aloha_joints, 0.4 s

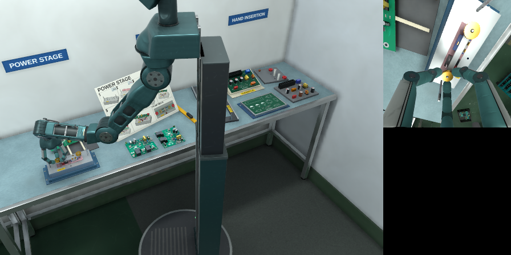R joints 5 33 66 -38 -84 -112, 577 -107 84, -1 -1 -100, -29 96 -1, 25, tips 0 -21 152, 17 10 152, -18 11 152. Torso joints 741. Base. Camera 27 1038 1145, -5 -78 -62, -100 7 -1
[0.079, 0.576, 1.151, -0.655, -1.461, -1.963, 0.17, 0.000, -0.021, 0.152, 0.017, 0.010, 0.152, -0.018, 0.011, 0.152, 0.741, 0.000, 0.000, 0.000]

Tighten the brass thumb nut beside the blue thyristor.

[0.079, 0.576, 1.167, -0.653, -1.474, -1.973, 0.20, 0.000, -0.023, 0.152, 0.020, 0.012, 0.152, -0.020, 0.012, 0.152, 0.741, 0.000, 0.000, 0.000]
